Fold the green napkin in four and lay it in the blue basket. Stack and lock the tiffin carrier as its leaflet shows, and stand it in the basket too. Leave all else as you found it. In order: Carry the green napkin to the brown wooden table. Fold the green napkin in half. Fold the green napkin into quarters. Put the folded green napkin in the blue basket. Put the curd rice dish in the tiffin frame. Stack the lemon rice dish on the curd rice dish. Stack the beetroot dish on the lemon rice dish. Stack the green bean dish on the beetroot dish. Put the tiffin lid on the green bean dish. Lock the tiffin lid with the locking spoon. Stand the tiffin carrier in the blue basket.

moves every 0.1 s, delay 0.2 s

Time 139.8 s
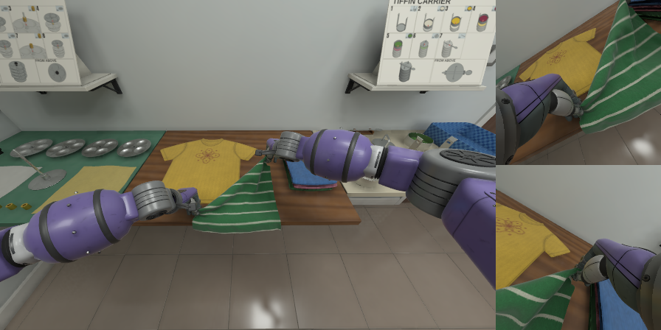C542 R522610377490597522502478598000t515547624i522553626m507552626r487547622e580551292 L457626328511599495500495400000t515452624i522445627m503452626r488453622e391565260 E500542

R499514508503501500500e491507501 L500501504501500500500
R500509505 L500500502
R500504502
hold
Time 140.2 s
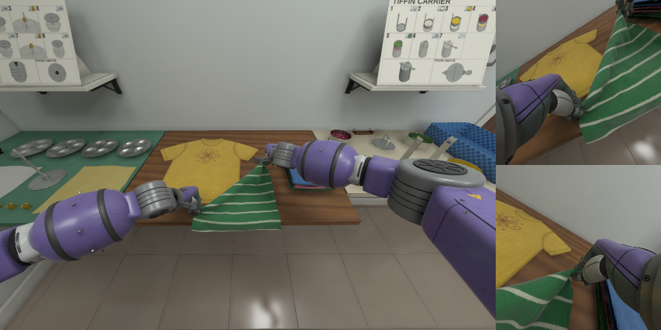C542 R521617381491596525503475597000t515547624i522553626m507552626r487547622e575554293 L457626330511599496500496400000t515452624i522445627m503452626r488453622e392566261 E500542

L500500500
hold
hold
hold
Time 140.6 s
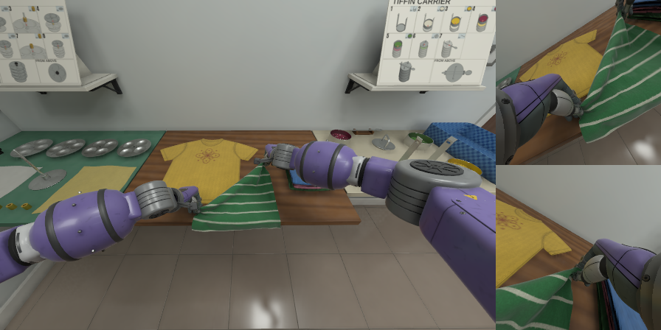C542 R521617381491596525503475597000t515547624i522553626m507551626r487547622e575555293 L457626330511599496500496400000t515452624i522445627m503452626r488453622e392566261 E500542

hold
hold
hold
hold
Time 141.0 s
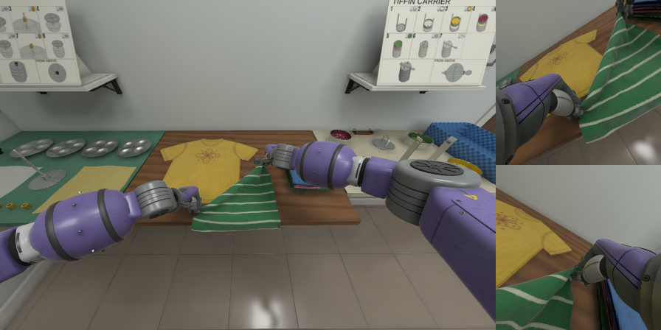C542 R521617381491596526503475597000t515547624i522553626m507551626r487547622e575555293 L457626330511599496500496400000t515452624i522445627m503452626r488453622e392566261 E500542

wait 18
Rt506538476i496472486r500501500 Lt507459475i497528486m502513492
Rt503524487i497483492m498494496r500506500 Lt504475486i498517492m502505495r500495500
Rt501499498i499500498m498506500r500511500 Lt501501497i499498499m501492498r500487500
Rt500484501i500510500m499511500r500514500 Lt500514500i500492499m500488499r500484500
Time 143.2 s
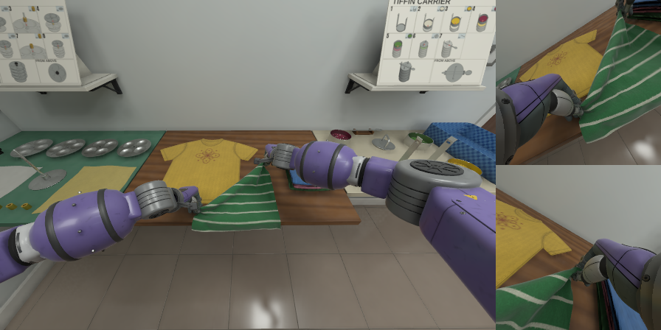C542 R521617381491596526503475597000t515547624i522553626m506551625r487548622e575555293 L457626330511599496500496400000t515452624i522445627m504451626r488452622e392566261 E500542

Rt501481501i501514500m499512500r500508499 Lt499521501i500492499m500486500
Rt501481501i500510499m499510500r500507500 Lt498522501m500488500
Rt500493500i499503499m499504500 Lt500509501i500498500m500495501
Rt500499500i499498499 Lt500501500m499500500
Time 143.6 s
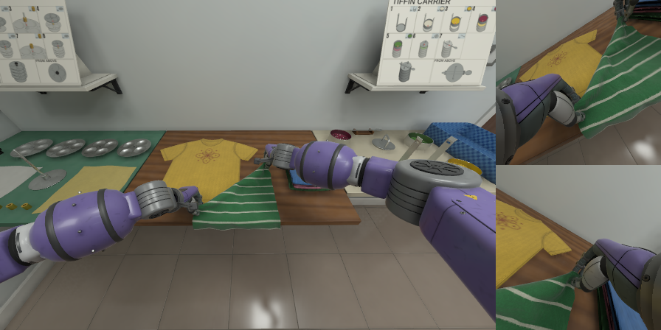C542 R521617381491596526503475597019t515530624i522565626m504563625r487561621e575555293 L457626330511599496500496400018t515469624i521436625m504436625r488437622e392566261 E500542

Rt500503500i500498500m500499500 Lm500502500
Rt500502500 Lt500498500
R501498500t500501500i500501500r500501500 L498499500t500500501i500499500r500499500
R503490501t500499500 L490497500
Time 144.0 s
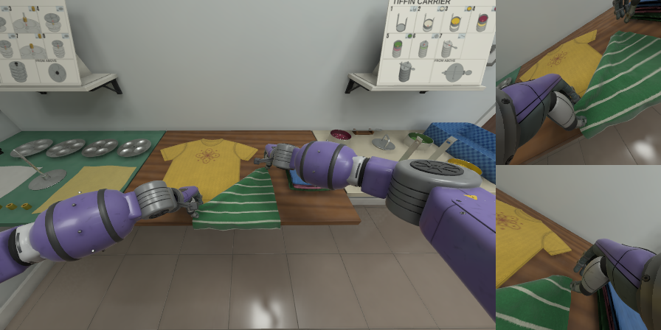C542 R521617381491596526503475597019t515530624i521564625m504564625r487564622e575555293 L457626330511599496500496400019t515470624i521436626m504436625r488436622e392566261 E500542

R506481498501500500500t500495500i500505500m500504500r500505500 L483494500501500500500t500504500i500496500m500496500r500495500
R508477490502500500500t500493500i500506500m500506500r500507500 L480491497505500501500t500506500i500494500m500493500r500494500
R510480479505500499500 L482490493510499502500m500494500
R509490463509500498500t500497500e533502482 L490490491514499502500t500503500r500497500
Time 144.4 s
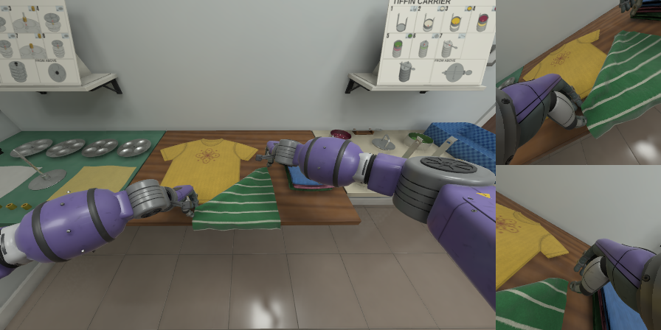C542 R523610380491596527503473596026t515526624i521568625m504567625r487568622e580552291 L451624330510599499500499400025t515473625i521433626m504433625r488432622e388563257 E500542

R508501450511500498500e533511477 L499491490516499502500
R507505445512501498500e530516474 L501491490517499502500
R507505444513501498500e525518473 L501491490518499502500
R506505444514500498500e521518473 L501491490518499503500
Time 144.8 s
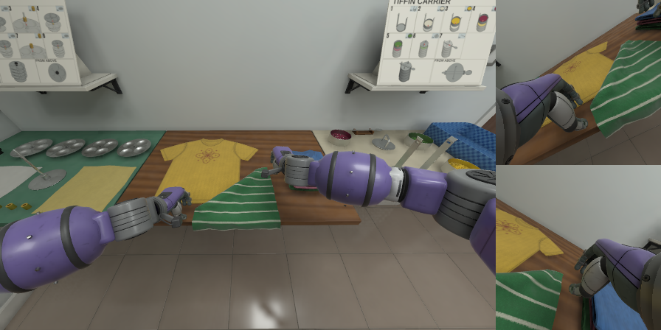C542 R527608361494591541502459591032t515523624i521570625m504570625r487571622e593555282 L448619327507597522501522402031t515476625i521430626m504430625r487429622e384562249 E500542

R506506445513500498500e517518475 L502492490518499503500
R507507443513501497500e514519475 L502493490518499502500
R506508445513501497500e510520476 L501494490518499502500
R504513447515500498500e505524477 L501496489518500502500e501508490
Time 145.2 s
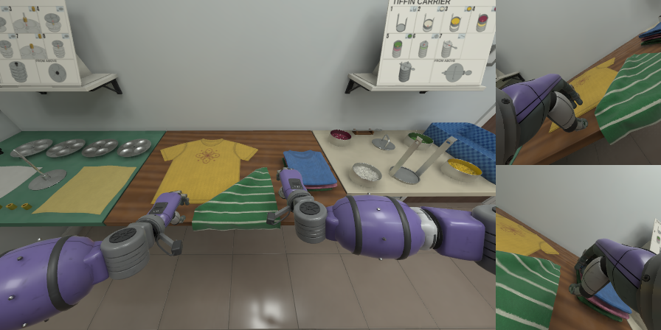C542 R530610338497581559501441581032t515523624i521570625m504570625r487571622e601563271 L449616323504588547501547412031t515476625i521430626m504430625r487429622e383565242 E500542

R501521451516499499500e499528478 L503501488517500502500
R497530457518498501500e490532481 L504507487518500501500
R493536463518498502500e482535484 L505512485518501500500
R491542468518497502500e475537487 L506522482518502500500
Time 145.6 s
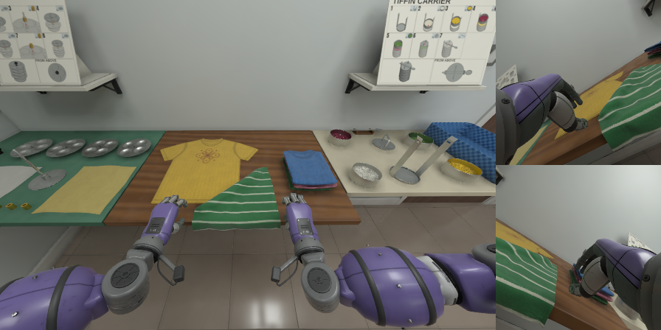C542 R531616318497565576500424565032t515523624i521570625m504570625r487571622e601574262 L450615319502573568500568427031t515476625i521430626m504430625r487429622e385570238 E500542

R490539475517497502500 L508528481517502499500
R491532481514497502500 L509535478517503499500
R494522487509498501500 L509535478516503498500
R497512493 L509530482513503498500
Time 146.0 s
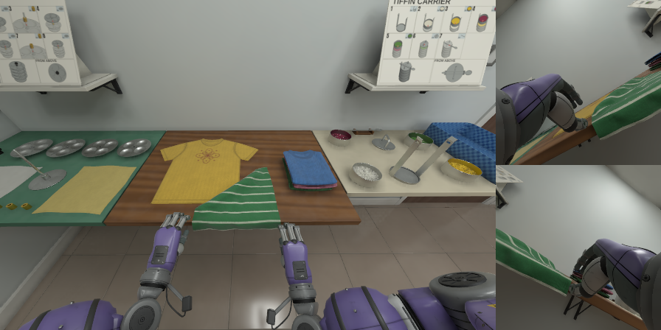C542 R527631308492544590501410544032t515523624i521570625m504570625r487571622e590588257 L453625311505553584499585447031t515476625i521430626m504430625r487429622e392581233 E500542

L506520488509502499500
R501500500500500500500 L503510494
L501503499501500500500
R500500500
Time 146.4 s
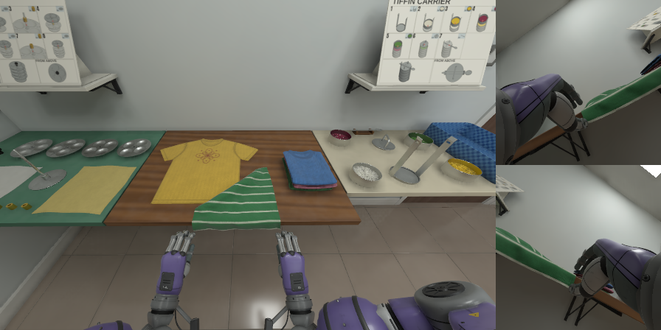C542 R526634306491540591500409540032t515523624i521570625m504570625r487571622e588591256 L456634306509541591500591459031t515476625i521430626m504430625r487429622e399589231 E500542

hold
hold
R500501502501500500500t500499500i500501500m500502500r500501500 L500500502501500500500
R500502504503500500500t500493500i500507500m500507500r500507500 L500501504503500500500t500506500i500494500m500495500r500495500
R499503507505500500500t500488500i500512500m500512500r500512500e495505496 L501503506505500500500t500512500i500489500m500489500r500489500
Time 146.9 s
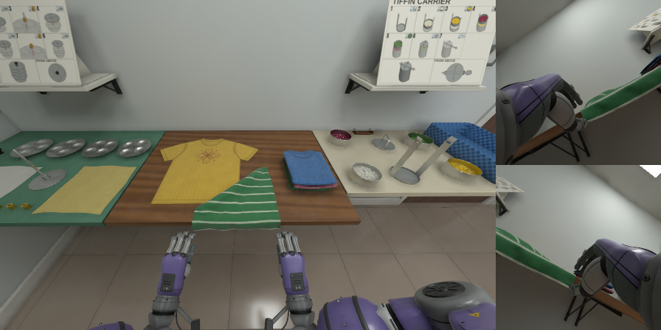C542 R526634306491540591500408540032t515523624i521570625m504570625r487571622e588591256 L456634306509540591500591459031t515476625i521430626m504430625r487429622e399589231 E500542

R499503509506500500500e494507495 L502503508506500500500i500489500m500489500r500489500
R499504510507500500500e491507496 L502504509507500500500
R499505511507500500500e489507498 L502504510508500500500
R499505511507500500500e488507499 L501504510508500500500
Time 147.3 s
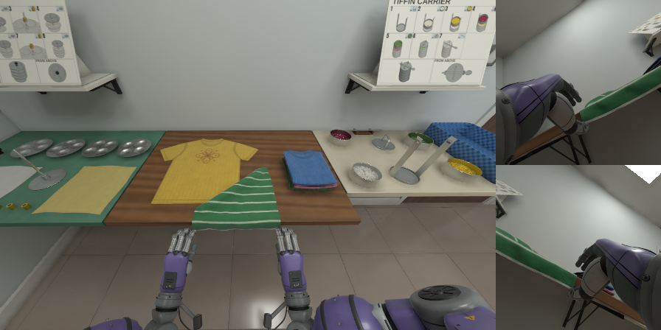C542 R526635309491533594500406533054t515513624i521581625m504581625r487582622e585593254 L456635309509533594500594466052t515487625i521419626m504419625r487419622e403592233 E500542

R499504509506500500500 L501504508506500500500
R499503507505500500500 L502503506505500500500
R499502506504500500500 L501502506504500500500
R499501508 L500501508
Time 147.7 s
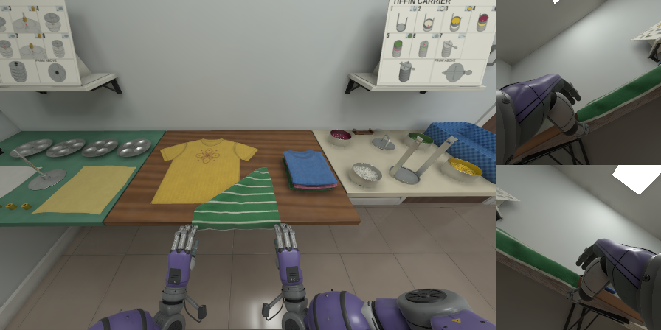C542 R525637313491524597500403524056t515511624i521582625m504582625r487583622e580596254 L457636313509523597500597477055t514488625i521418626m504418625r487417622e409596236 E500542

R500500511 L500500511
R501500514 L500500513
R500500514 L500500514
R500497511 L500498513
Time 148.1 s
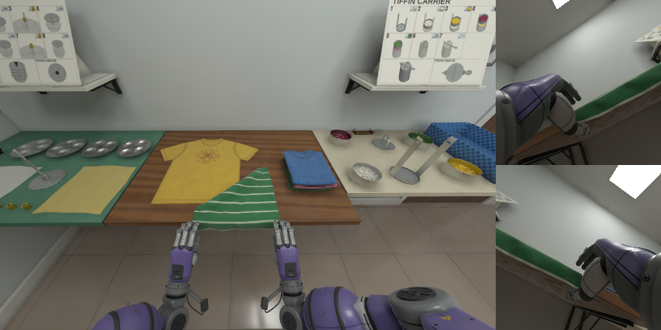C542 R525637317491521597500402521056t515511624i521582625m504582625r487583622e578596256 L457637317509521597500598479055t515488625i521418626m504418625r487417622e411597238 E500542

R500493507 L500495510
R500490501 L500491503
R500488497t500503500i500498500m500498500r500497500 L500487498t500498500i500503500m500503500r500503500
R500488496t501506500i500497500m500499500r500494500 L500487495t501494500i499502500m500501500r500506500
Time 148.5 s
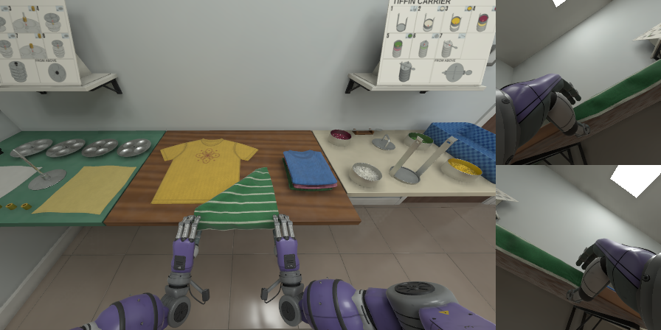C542 R525635321491521597500402521056t515511624i521582625m504582625r487583622e579595257 L457635321509521597500598479055t515488625i521418626m504418625r487417622e410596240 E500542

R500489495t500503500i500498500m500498500r500498500 L500489495t500496500m500502500r500502500
R500490494t500503500i500498500r500495500 L500491493t500497500i500502500r500505500
R500491492t501512499i500493500m500496500r500496500 L500491492t501488498i500508499m500504499r500504500
R500492492t500501500i500498500m500498500r500498500e506496501 L500491492t500498500i500502500m500502500r500502500
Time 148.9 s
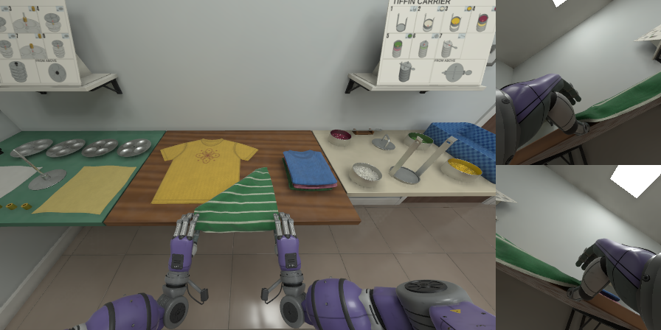C542 R525630320491521597500402521050t515515624i521580625m504581625r487579622e583593257 L457630320509521597500598479049t515484625i521420626m504419625r487421622e406594238 E500542

R500493492t500503500i500495500m500495500r500495500e505496501 L500492493t500496500i500505500m500505500r500505500
R500497496t499501500i500496500m500495500 L500497495i500504500
R500502498r500494500 L500502498t500497500i500505500m500505500r500506500
R500504499t500503500i500496500m500495500r500496500 L500504499t500496500i500505500m500504500
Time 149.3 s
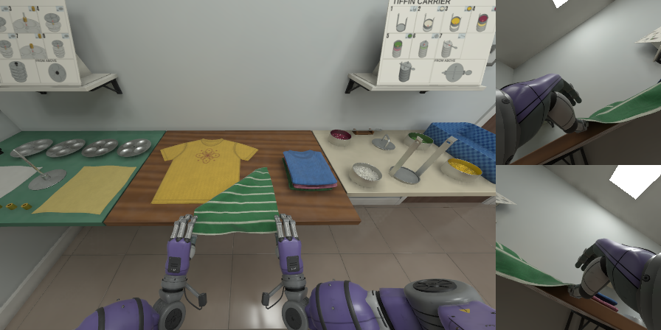C542 R525627316491521597500402521041t515520624i521575625m504577625r487574622e585592257 L457627316509521597500598479039t515479624i521425625m504424625r487426622e404592237 E500542

R500503499t500503500i500496500m500495500r500495500 L500503499t500496500i500505500m500504500r500505500
R500503499t500503500i500496500m500495500 L500503499t500496500i500505500m500504500
R500503499t500503500i500496500m500495500r500494500 L500503499t500496500i500505500m500504500r500506500
R500503500t500503500i500496500m500495500r500496500 L500503499t500496500i500505500m500504500
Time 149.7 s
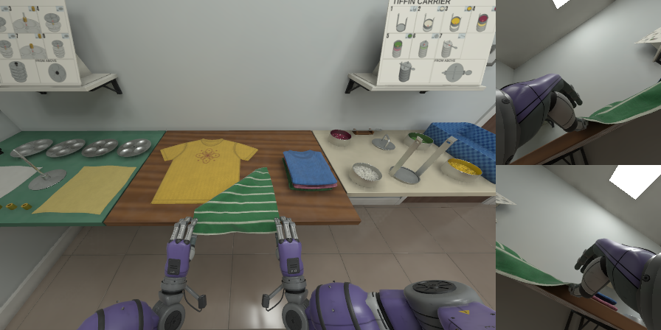C542 R525628316491521597500402521031t515523624i521569625m504570625r487568622e584593256 L457628316509521597500598479029t515475624i521432625m504429625r487432622e405593236 E500542

R500503500t500503500i500496500m500495500r500494500 L500504499t500496500i500505500m500504500r500506500
R500503499t500504500i500496500m500495500r500494500 L500504500t500496500i500505500m500504500r500506500
R500503499t500504500i500496500m500495500r500494500 L500503500t500496500i500505500m500504500r500506500
R500503499t500504500i500496500m500495500r500494500 L500503499t500495500i500505500m500504500r500506499
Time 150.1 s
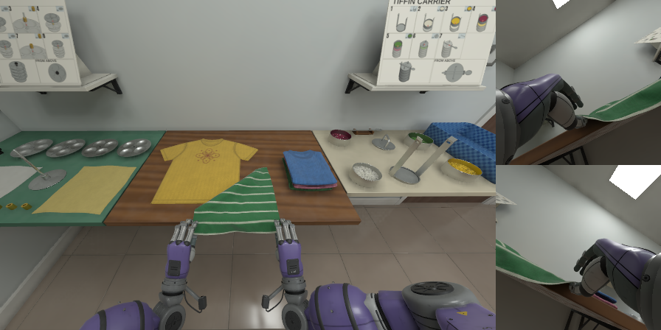C542 R525629316491521597500402521022t515527624i521565625m504564625r487562622e583593256 L457629315509521597500598479019t515470624i521438625m504434625r487438622e406593236 E500542

R500503500t500504500i500496500m500495500r500494500 L500503499t500495500i500505500m500504500r500506499
R500503500t500504500i500496500m500495500r500494500 Lt499495500i500506500m500504500r500506500
Rt500504500i500496500m500495500r500494499 L500501500t499495500i500506500m500505500r500505500
R500501499t500504500i500496500m500495500r500494499 Lt500495500i500506500m500505500r500505500
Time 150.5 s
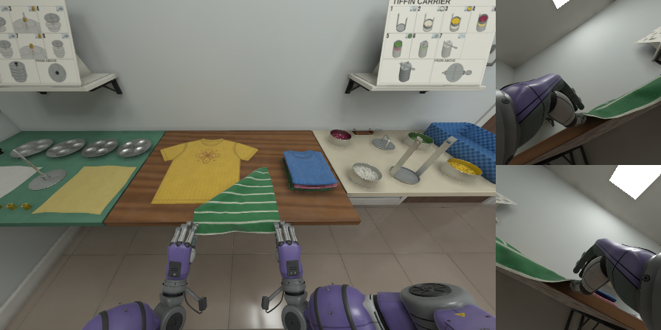C542 R525631315491521597500402521012t515532624i521560625m504558625r487554622e583594256 L457631315509521597500598479008t516465625i521444626m504439625r487446621e406594236 E500542

Rt500504500i500496500m500495500r500495500 Lt500495500i500506499m500505500r500505500
Rt500504500i500495500m500495500r500497500 Lt500494500i500506498m500505500
Rt500504500i500495500m500495500 Lt500492499m500505500
Rt500504500i500495500m500495500 Lt501492499m500505500
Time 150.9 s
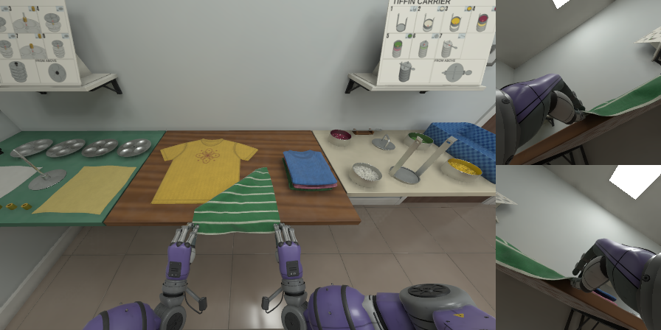C542 R525631315491521597500402521002t515536624i521555625m504552625r487548622e582594256 L457631315509521597500598479000t514461625i521449626m504445625r487452622e406594236 E500542

Rt500505500i500495499 Lt501497499i499502500m500505500
Rt500506500i500494499 Lm500506499
Rt500507499 Lt503484495i499509497m500505498
Rt501515495i499491497m501496498 Lt505466485i498517492m501508494
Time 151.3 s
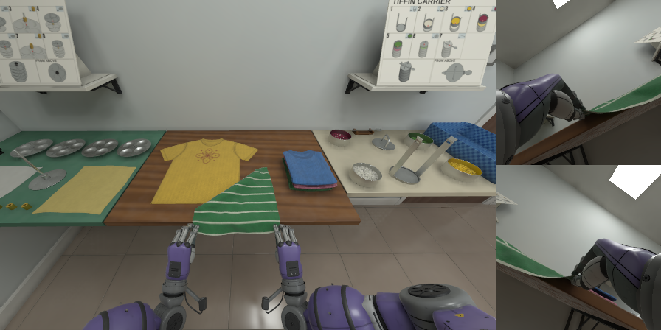C542 R525631315491521597500402521000t515538625i521552626m504547626r487547621e582594256 L457631315509521597500598479000t513461626i521449626m504449626r487453622e406594236 E500542

Rt503531486i498482492m501491495 Lt508452473i497525486m501512492
Rt506544473i497474486m502487491 Lt508453472i496526486m501513492
Rt507544472i497473485
Rt507542473
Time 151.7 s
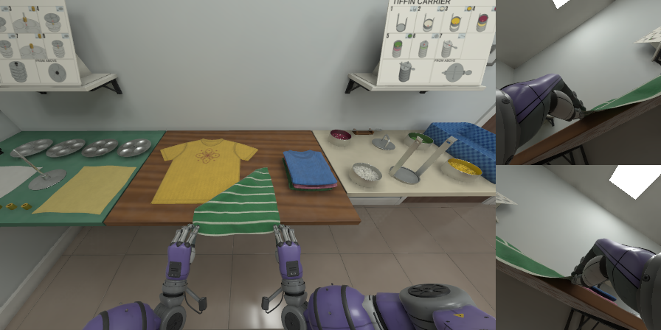C542 R525631315491521597500402521000t514541625i521550625m503546625r487547621e582594256 L457631315509521597500598479000t513457625i522450625m505449625r487453622e406594236 E500542

Rt508540474
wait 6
Rt507539475m502487492
hold
hold
hold
hold
hold
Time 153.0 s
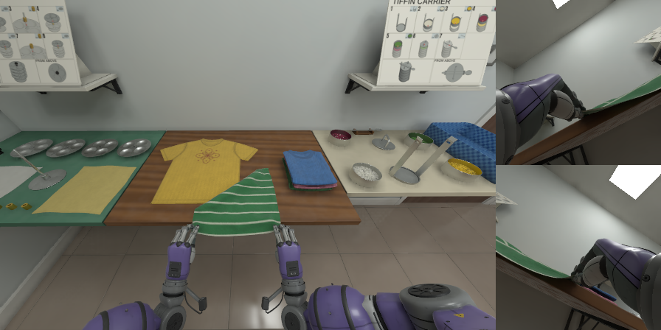C542 R525631315491521597500402521000t514544623i522550626m504547625r487547621e582594256 L457631315509521597500598479000t512457625i522450626m503450625r487453622e406594236 E500542

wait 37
R500497501499500500500 L500498501499500500500e497497503
R500495502497500500500 L500495502497500500500
R501491503495500500500 L499492503495499500500
R501488504493500500500 L499489504493499500500
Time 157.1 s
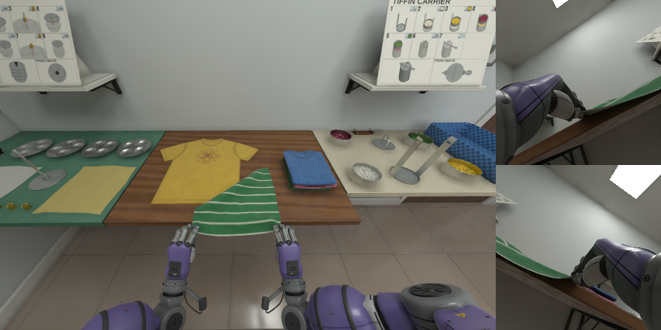C542 R525630316491523597500403523000t514544623i522550626m504547625r487547621e584593256 L457630315509523597500597477000t512457625i522450626m503450625r487453622e405593237 E500542

R501485506490500500500 L499485506490500500500
R501482508488500500500 L499482507488500500500
R501478510486500500500e520480507 L499479509486500500500
R501476510484500500500e520478508 L499476511484500500500
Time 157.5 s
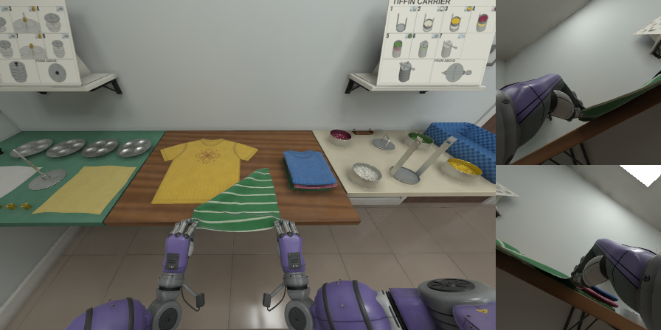C542 R526624318491537593500407537000t514544623i522550626m504547625r487547621e591588257 L456625318508536593500593464000t512457625i522450626m503450625r487453622e398587236 E500542

R501474511483500500500e519477507 L500475512483500500500
R501473513482500500500e518476507 L501473513482500500500
R501473513482500500500e515476509 L501473513482500500500
R501473514481500500500 L501473514482501499500
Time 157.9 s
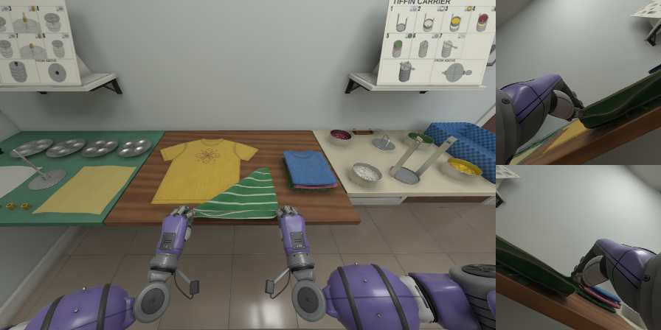C542 R526615322492558581500419559000t514544623i522550626m504547625r487547621e599578260 L456615322508558581500581442000t512456625i522450626m503449625r487453622e390578238 E500542

R502474514482500500500 L502474514482500499500
R503472515482500500500 L503472514481500500500
R504473514481500500500 L504473514481500500500
R505472514481500500500e506467515 L504473514481500500500e500480528
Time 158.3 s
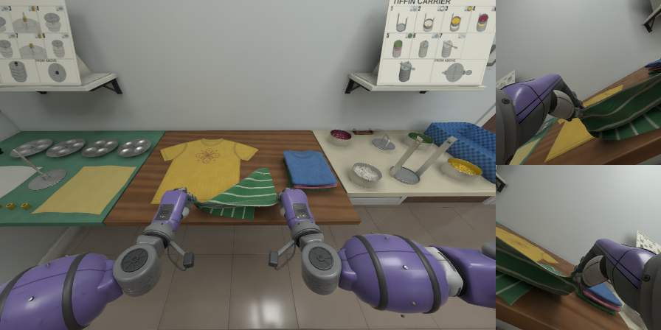C542 R527603328491578562500437578000t514544623i522550626m504548625r487547621e604567265 L457604328508577563500563422000t512456625i522450626m503449626r487453622e387569244 E500542

R505471513481500499500 L505472513480500500500e502480531
R505470511481500499500 L506470511481500500500e505481531
R506468507481500500500 L507469507481500499500
R507465504481500500500 L507466504481500499500
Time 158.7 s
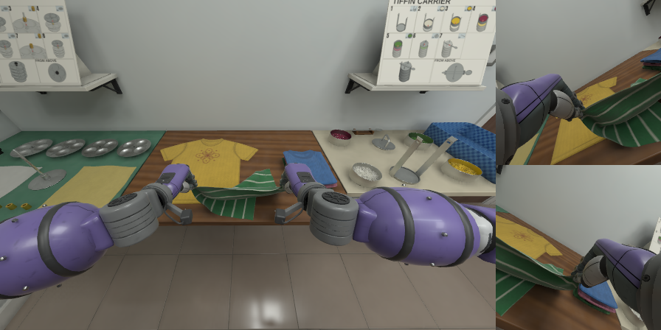C542 R529591332492592539500461592000t514545623i522550626m504548625r487547621e606553271 L459592332508592539500539408000t512456624i522450626m503449626r487453622e387561257 E500542

R507464498482500500500 L507464498482500500500
R507462493482500500500 L507462493483500500500t510458474
R507462487484500500500e501472503 L507462488484500499500
R506460482485500500500e501472502 L507460483485500500500
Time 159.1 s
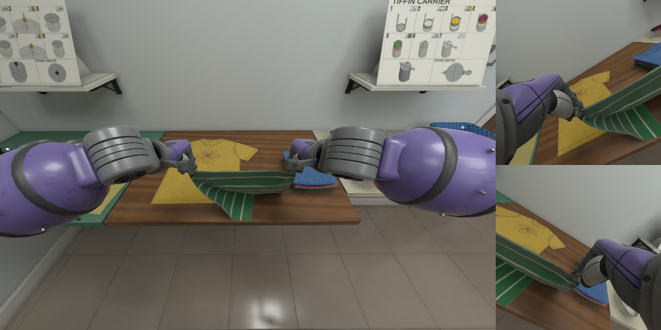C542 R532576331492599514500486599000t514545623i522550626m504548625r487547621e607541274 L462576331508599514500514401000t511453623i522451625m502447626r487453622e392554269 E500542

R507460479486500500500e500474501 L507460479486500500500
R506465478488500500500 L507464478488500500500e509473517
R505468479490500500500 L506467479490500500500e504466512
R504473481491500499500 L505472481492500500500e501465506
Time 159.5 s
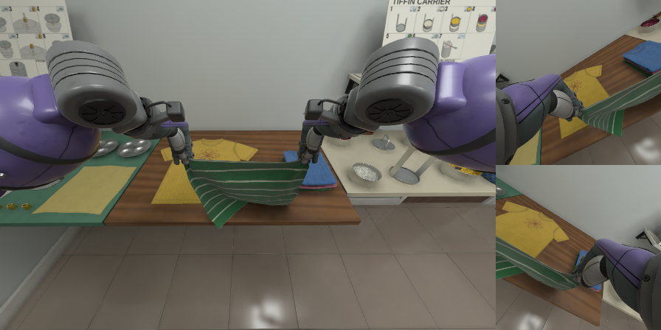C542 R535559322491599495500505600000t514545623i522550626m504548625r487547621e608530274 L465560322509599494500494400000t511452623i522451625m502447627r487453622e397544278 E500542

R504479485493500499500 L504479485494500500500e499472502
R503483489495500500500 L503483489495500500500e499475500
R502490493 L502490493496500500500e498484499
R501493496498500500500 L501493496e499490499
